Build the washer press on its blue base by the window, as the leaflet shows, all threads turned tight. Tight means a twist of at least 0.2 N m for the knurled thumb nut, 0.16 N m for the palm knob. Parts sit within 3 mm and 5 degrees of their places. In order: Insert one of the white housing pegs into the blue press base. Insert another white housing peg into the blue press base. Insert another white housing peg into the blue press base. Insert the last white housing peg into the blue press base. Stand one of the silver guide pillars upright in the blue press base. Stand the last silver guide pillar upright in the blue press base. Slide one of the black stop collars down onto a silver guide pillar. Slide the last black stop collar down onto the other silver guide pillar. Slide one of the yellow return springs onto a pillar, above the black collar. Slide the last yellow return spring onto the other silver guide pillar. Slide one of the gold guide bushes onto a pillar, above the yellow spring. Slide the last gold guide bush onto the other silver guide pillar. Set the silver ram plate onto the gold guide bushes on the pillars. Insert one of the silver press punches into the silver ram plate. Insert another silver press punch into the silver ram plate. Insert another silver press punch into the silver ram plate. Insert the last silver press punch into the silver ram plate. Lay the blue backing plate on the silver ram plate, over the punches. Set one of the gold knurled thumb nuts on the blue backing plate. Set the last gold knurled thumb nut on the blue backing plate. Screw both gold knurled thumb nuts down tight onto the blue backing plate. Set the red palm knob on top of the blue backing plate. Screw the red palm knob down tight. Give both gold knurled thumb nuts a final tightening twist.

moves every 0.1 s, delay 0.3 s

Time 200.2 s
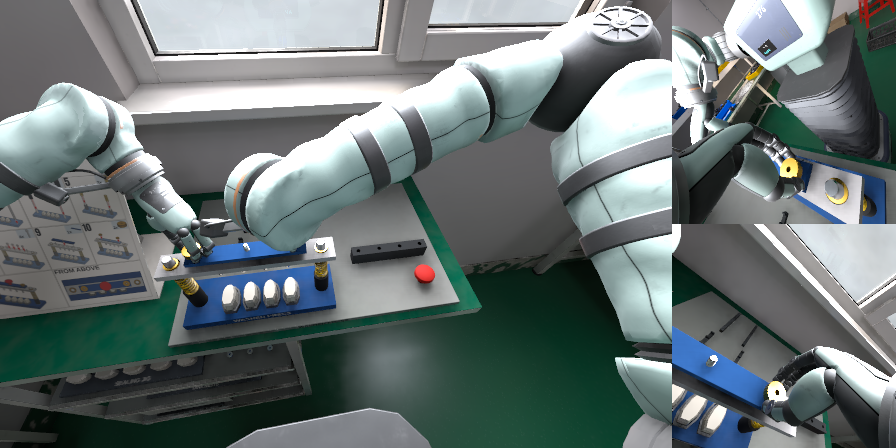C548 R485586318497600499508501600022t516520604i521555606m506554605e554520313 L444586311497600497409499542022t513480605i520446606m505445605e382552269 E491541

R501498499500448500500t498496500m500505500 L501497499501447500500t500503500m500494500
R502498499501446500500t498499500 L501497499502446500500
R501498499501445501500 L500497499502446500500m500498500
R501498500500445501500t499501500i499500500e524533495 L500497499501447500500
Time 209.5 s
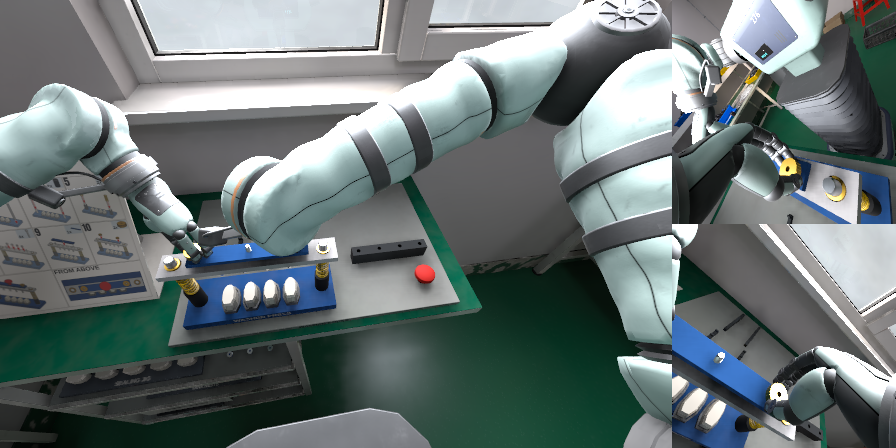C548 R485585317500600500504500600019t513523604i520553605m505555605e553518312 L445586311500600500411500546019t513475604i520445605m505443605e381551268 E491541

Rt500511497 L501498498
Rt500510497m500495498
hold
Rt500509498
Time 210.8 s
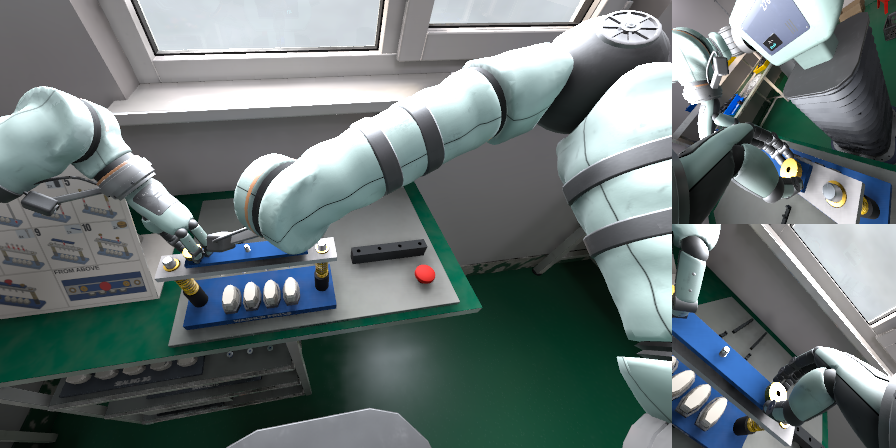C548 R485585317501600500486500599023t514521604i520556606m505558605e558522313 L444585311500600500404500530024t512478604i520443605m506441605e379551264 E491541

R501499500500448501500i501500500 L500499499500446500500t500502500i500499500
R500499501500448501500 L500499499500447499500i500498500
R500498501500448501500i500499500 L501498500500447499500t501502500
R500498501500448501500 L501498500500446500500t501502500
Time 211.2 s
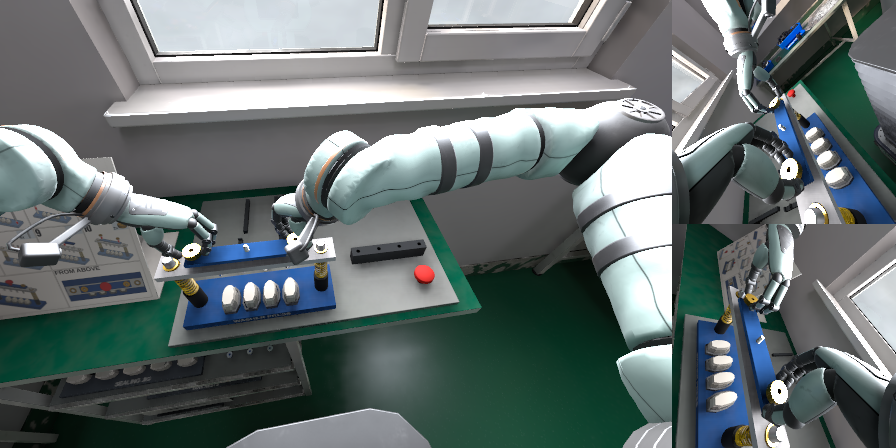C548 R485586318501600500422501562032t513517604i520563605m505561605e577540314 L444586311499600500412499452028t512480604i520441605m506439605e371544251 E491541

R500499500500448501500 L501498500501445500500i500499500
R501499499500448500500 L501498500501446500500
R501498498500448500500 L501498499500446500500
R500498498500460501500 L500498499500458501500
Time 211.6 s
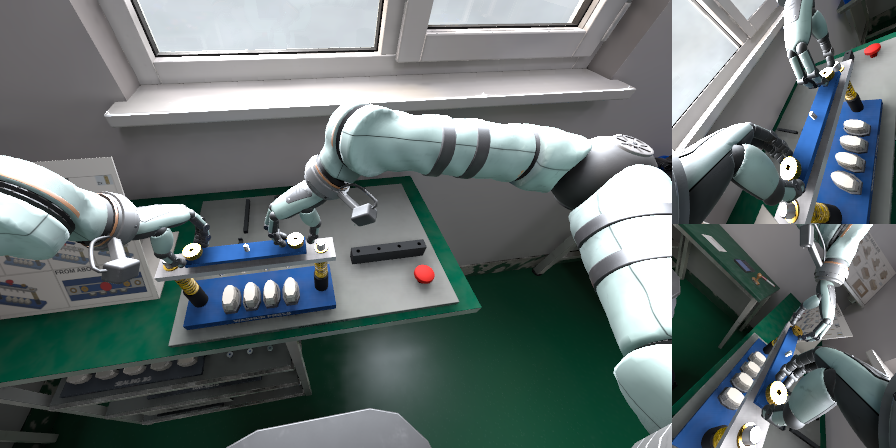C548 R485586318501600500401501488032t513517604i520562605m505561605e580549314 L444586311500600498475498403031t513482604i520439605m506439605e373539253 E491541

R500498498500480500500 L500497499500480502500
hold
R500498497500500500500
hold
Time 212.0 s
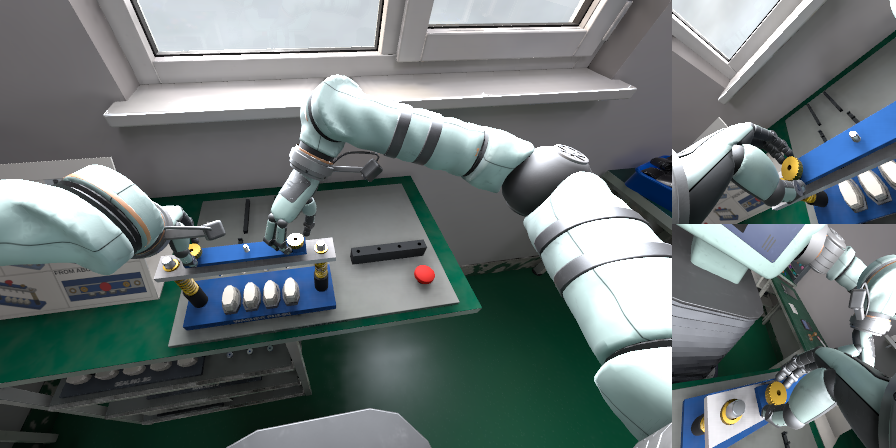C548 R485586318499600500434499425032t513517604i520562605m505562605e567553316 L444586311501600500547499412032t513483604i520439605m506439605e384532269 E491541

R501499500500501500500t500505500i500496500m500495500 L501499500t500496500i500504500m500505500
R501499500500502500500 L501499500500501500500
R501499499500503500500t500505500i500496500m500495500 L501499499500503500500i500504500m500505500
R501499499500505500500t500504500i500496500m500496500 L501499499500506500500t500497500i500504500m500502500
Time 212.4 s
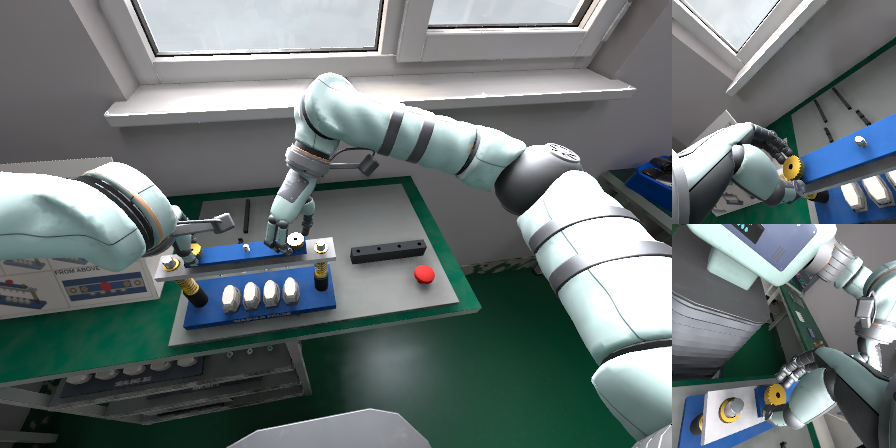C548 R485586318500600500437499422032t513517604i520562605m505562605e566553317 L444585311500600500551500414032t513483604i520439605m506439605e385531270 E491541

R501498499501509500500t500501500i500501500m500499500 L501498498500509500500t500497501i500504501m499500500
R501498498501514500500t500505499i500499500m500498499 L501498498501514500500i500499500m500499500
R501499498500525500500t501510497i499497499m500495498 L501499498500525500500t500499499i499502499m500502499
R501499499500538500500t501513496i499494498m500494497 L501499499499539500500t500495498i499504498m500506498
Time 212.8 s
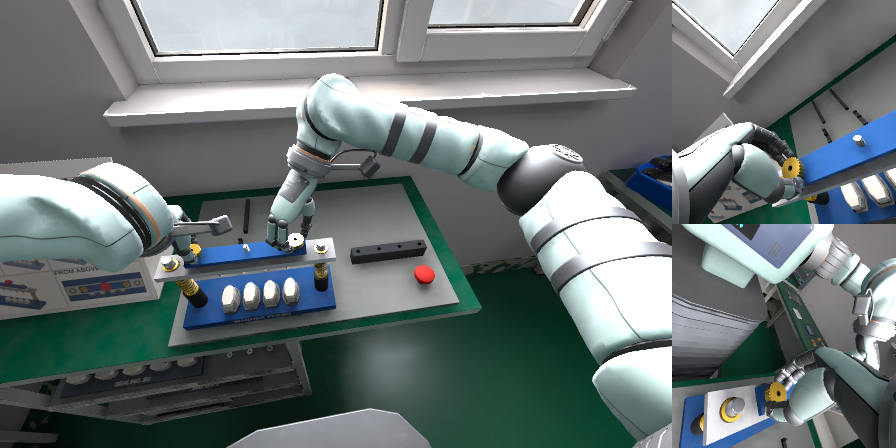C548 R485586318500600499433499425023t513521605i520557605m505556605e567553316 L444586311500600500547499412023t513479604i520443605m506443605e384532269 E491541

R501499499500546500500t501511497 L500499499500548500500t500490497i499507499m500508498
R501499499500549500500t501512497i500495499m500492497 L500499498501552499500t500489497i499507499m500507498
R501498499500549500500e514482496 L500498498501552499500t500489497m500507498
R501498499500550500500 L500498500500552500500i499506498
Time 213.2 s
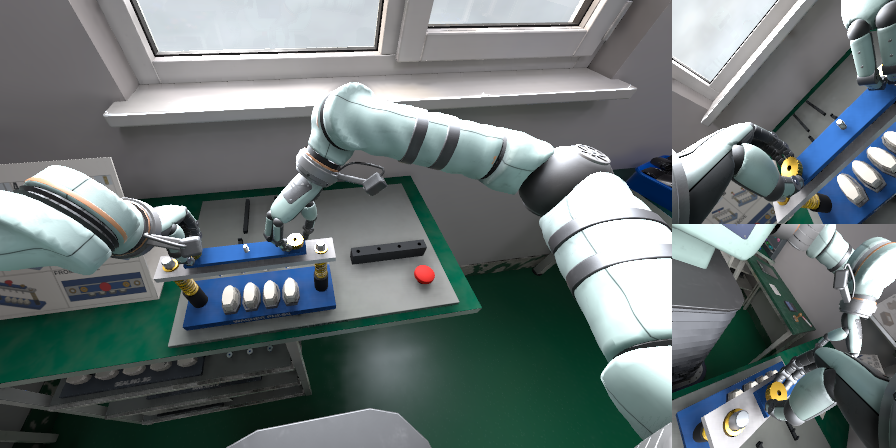C548 R485586318500600500410500456020t513524604i520556605m505556605e575551315 L444586311500600499510499401021t513477604i520443605m505443605e377537260 E491541

R501499500500550500500 L500499501500552500500e499514501
R501499500501549500500 L500499500500551499500
R501499500501550500500 L500498499500551499500
R501498499500550500500 L501498499500552499500
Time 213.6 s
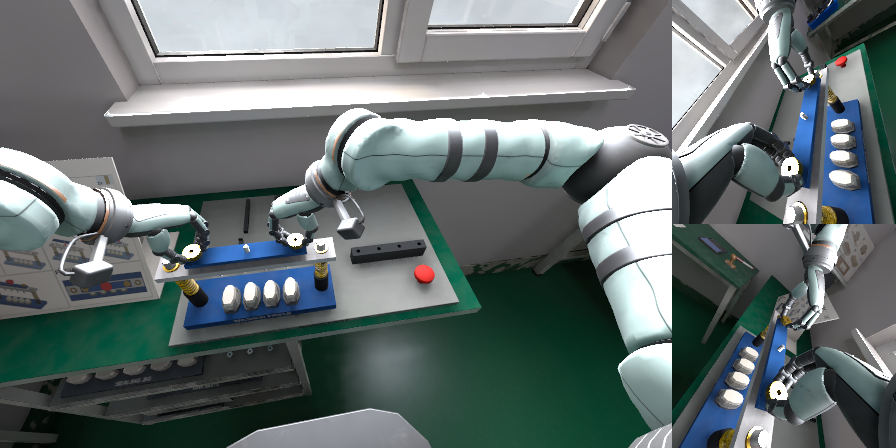C548 R485586318501600500405501530019t513524604i520556605m506557605e581543314 L444586311499600499436499423020t514476604i520444605m505444605e371541250 E491541

R501498499500550500500 L501499499500552500500
R501499499501550500500 L501498498500552500500
R501498499501539500500 L502498498500540500500
R502498499501519500500 L502498499500519501500
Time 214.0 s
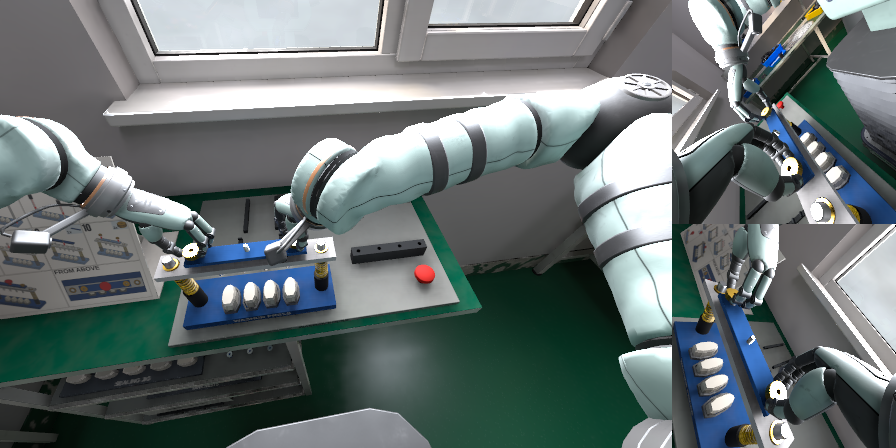C548 R485586318500600499451501587019t513524604i520556605m506556605e569530315 L444586311500600500400500491019t514476604i520444605m505444605e374549257 E491541

R502498499t501510497i499496499m499493498
Rt501508498i499497500m499494499 Lt499490497
Rt501510497i499497499m499494498
Rt500511497i499496499m499494498
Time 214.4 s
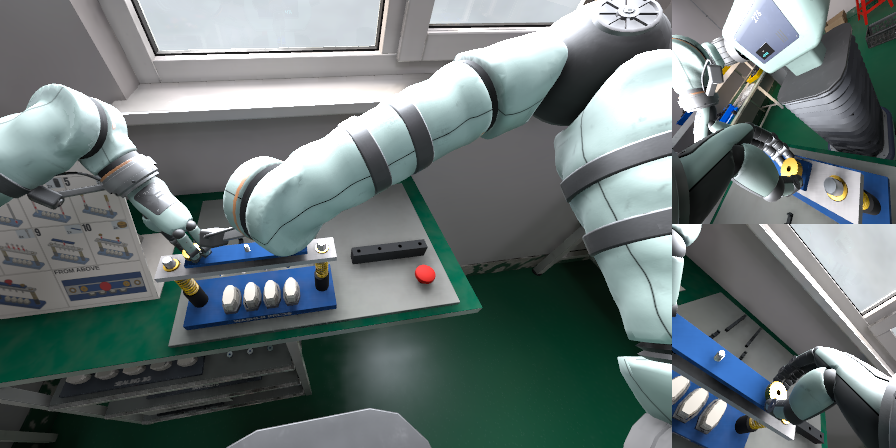C548 R485586318500600500503500600019t513524604i520555605m506556605e553518312 L444586311500600500411500546019t513476604i520445605m505444605e382551268 E491541

R501499499500498500500t500506499i500498500m500497499 L501498499500499500500t500494499i500503500m500504499
R501499499499497500500t499500500i501500500m501500500 L501498499500497500500t501500500i500499500m500501500
R502498499499495500500t500499500i500501500m500501500 L501498498500495500500t501501500m500499500
R502498499500492500500t500498500i500502500m500502500 L501498498500493500500t501501500i500498500m500498500
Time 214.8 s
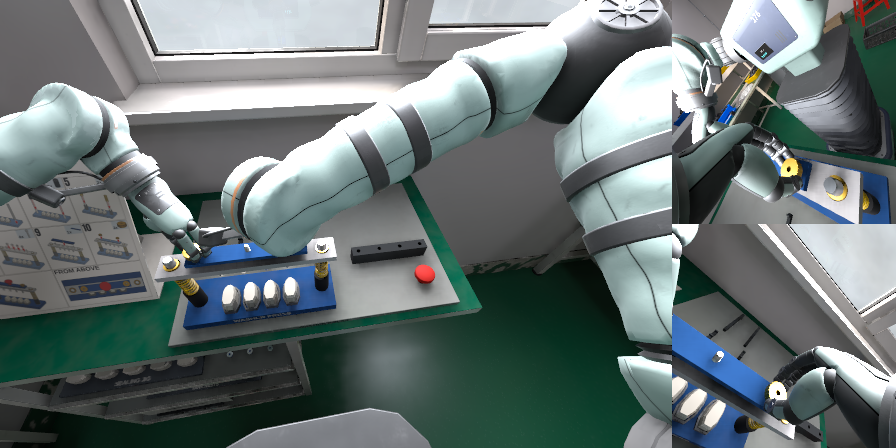C548 R485586318500600501504499600019t514523604i520555605m505555605e553518312 L444586311500600500411500546020t513476604i520445605m505444605e381551268 E491541

R501499499500481501500t499498500i500502500m500502500 L501499499500481500500t500502500i500497500m500498500
R501499498499464501500t499498500i500503500m500503500 L501499499500462500500t500502500i500497500m500497500
R501499498500452500500t499496500i500503500m500504500 L502498499500450501500t500503500i500497500m500497500
R502499499500448501500i500503500 L502498499500447500500t500502500
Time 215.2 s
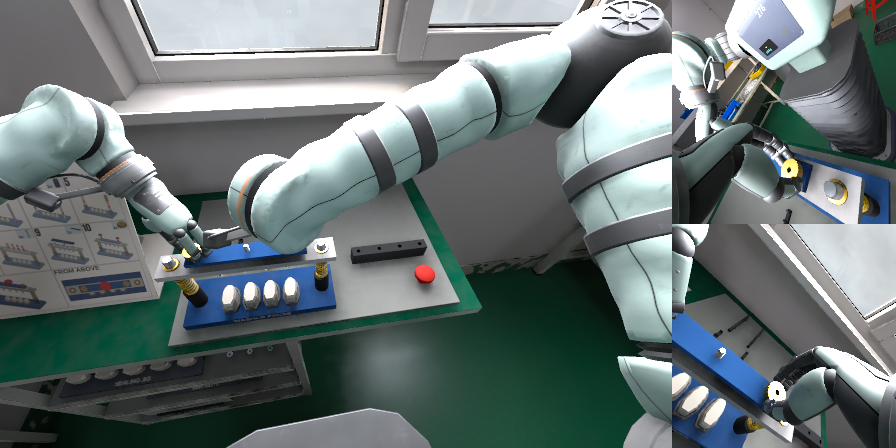C548 R485585318501600500496500600023t515521605i520557605m505557605e555519312 L444585311500600500408500539023t513479604i520444605m505443606e380551266 E491541

R502499500500448501500 L501498499501446500500m500498500
R501499500500448501500t499499500 L501499499501446500500t500501500i500499500
R501499500500448501500e517527497 L501498499501447499500t500502500i500499500
R500498500500448501500 L500498499500447499500i500499500
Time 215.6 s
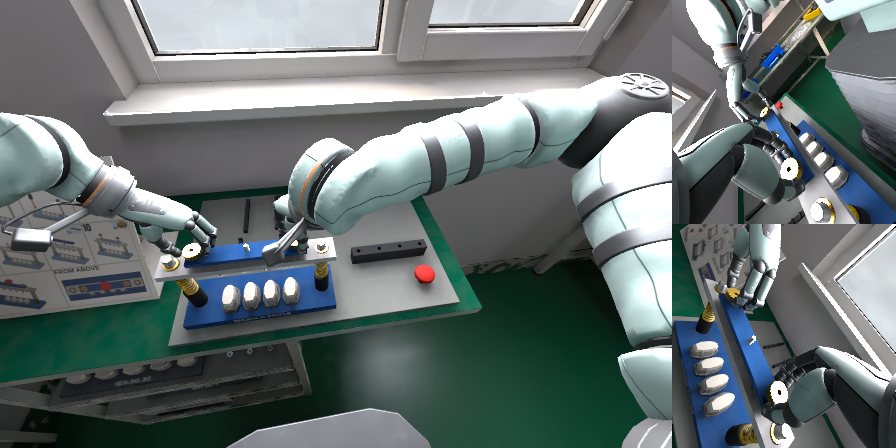C548 R485586317501600499436501576030t514518605i521560605m505561605e573534315 L444586311499600499404499472029t513481604i520440605m505439606e373547254 E491541

R500498500499448501500 L501498500500446500500
R500499500499448501500 L501498500500445500500
R501499499500448501500 L501498500501445500500
R501498499500448501500 L501498500501446500500
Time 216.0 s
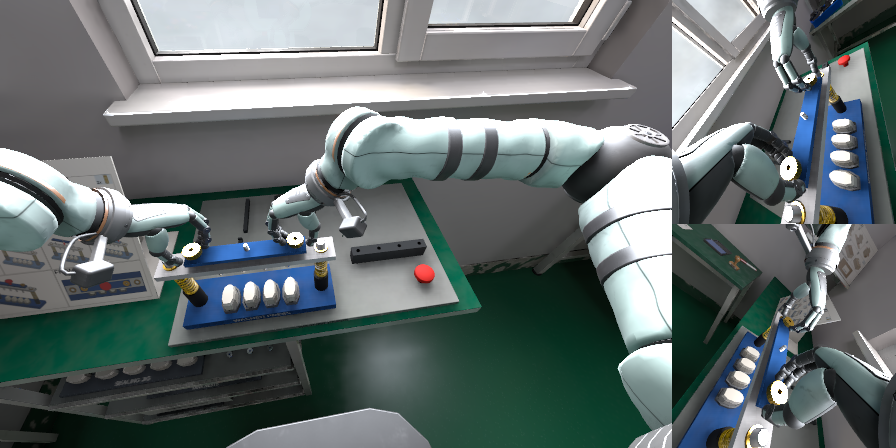C548 R485586318501600500400501508032t513517605i521561605m505561605e581545314 L444586311500600499455499411031t513482604i520439605m505438606e371540250 E491541

R500498498500460500500 L501497499501459501500
R500498498501481500500 L500497499500480502500
R500498498501495500500
hold
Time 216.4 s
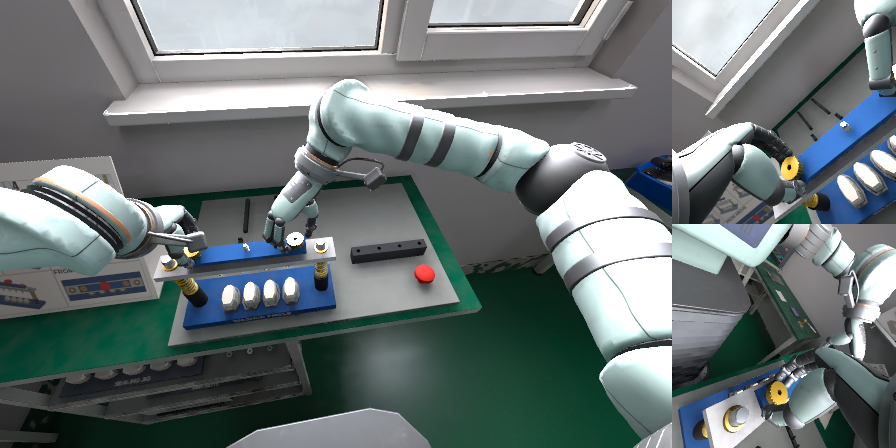C548 R485586318500600499425499434032t513517605i521561605m505561605e570552316 L444586311502600500536499407032t513483604i520439605m505438606e381534266 E491541

hold
R501499499
hold
L502500499
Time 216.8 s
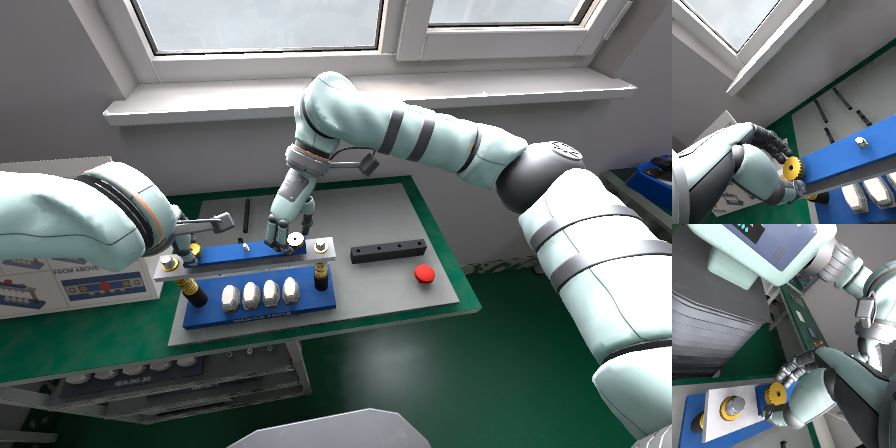C548 R485585318500600500437500422032t513517605i521561605m505561605e566552317 L444585311500600500551500414032t513483604i520439605m505438606e385530270 E491541

hold
L501499499
hold
hold
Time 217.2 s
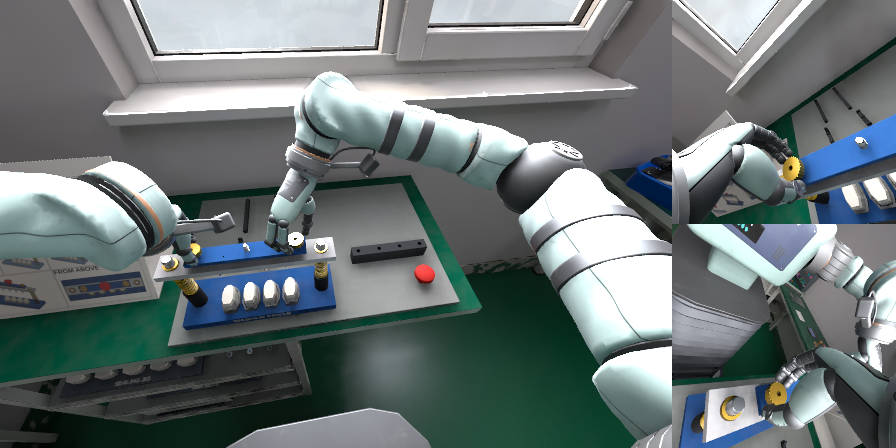C548 R485585318500600500437500422032t513517605i521561605m505561605e566552316 L444586311500600500551500414032t513483604i520439605m505438606e385531270 E491541

R501499499500501500500t500506500i499495500m500495500 L501498499500501500500t500496500i500504500m500506499
R501499499500502500500 L501498499500502500500
R500498499500504500500t500505500i500495500m500494500 L500498499500504500500t500496500i500504500m500506499
R500498499500507500500t500502500i500499500m500499500 L500498499500507500500t500497500i500504500m500504500
R501499498500512500500t500505499i500498500m500498499 L501499498500512500500t500497500i500504500m500499500
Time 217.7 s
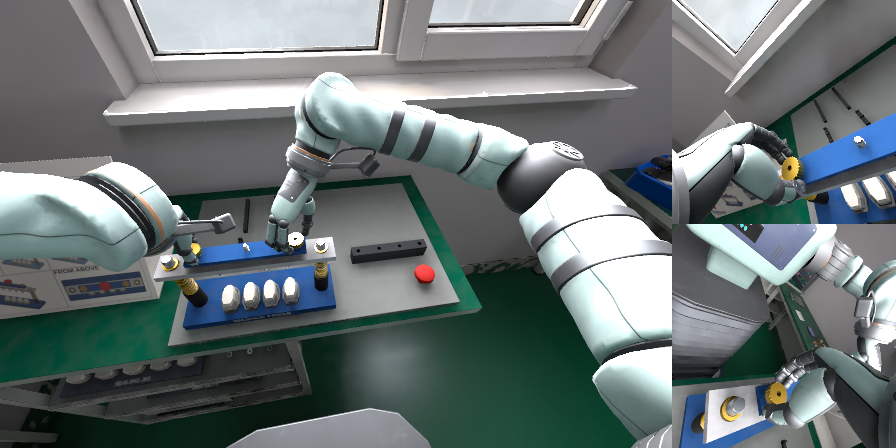C548 R485586318500600500436500423027t513520605i520559605m505559606e566552316 L444586311500600500550500414028t513481604i520441605m505441605e385531270 E491541

R501499498500518500500t500507498i499498499m500497498 L501499498500518500500t500501500i500501500m500501500
R501498499500531500500t500505499m500498499 L501499498500532499500t500496499i500502499m500503499
R501498499501543500500t501507498i500497499m500496499 L501499498500545499500t500490497i499504498m500506498
R500498499501548500500t501508498i500496499m499494498 L500499498500550500500t500488497i499506498m500506498
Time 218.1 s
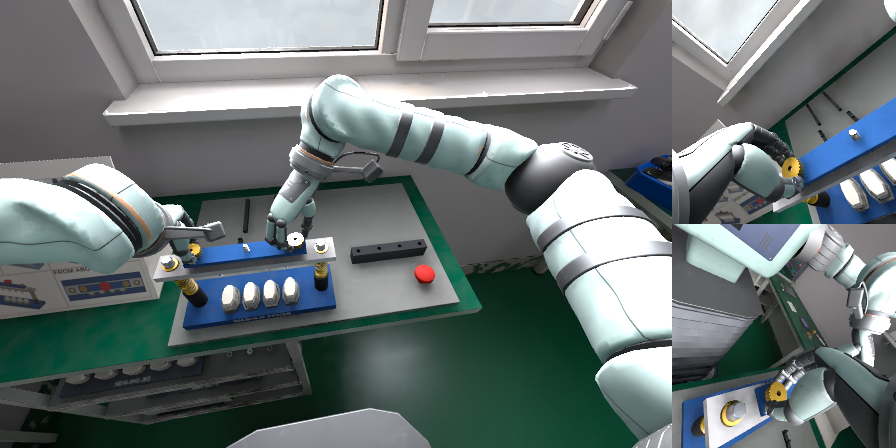C548 R485586317500600500425500433021t513522605i520556605m506556605e569552316 L444586311500600499537500407022t513478604i520444605m505443605e383533268 E491541

R501498499500549500500t502509498i500495499 L500498499501552500500m500506498
R501499499500549501500t502510498i499495499m499494498 L500498500501552499500i499507499m499507498
R501499499500549501500t502511497i499494499m500493498 L500499500500551499500
R501498499500550500500t501512497m500492498e486482503 L501498500500551499500
